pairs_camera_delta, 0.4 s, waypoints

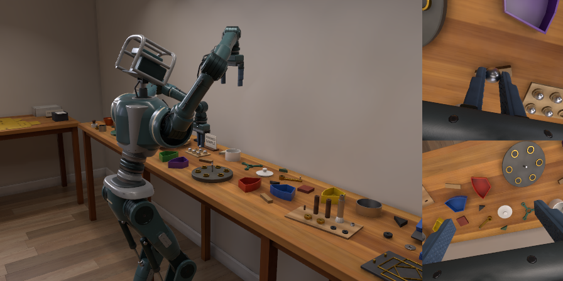R 90 -259 1729, 0 97 25, -58 -21 79, 110. L -56 23 2147, -1 97 25, -58 -21 79, 20. Base. Camera 1530, 0 -97 -25

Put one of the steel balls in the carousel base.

R: position x=+0 y=+0 z=+0 | L: position x=+16 y=+48 z=-107 rotation rx=-0.4 ry=+0.0 rz=-0.3 grip=-20
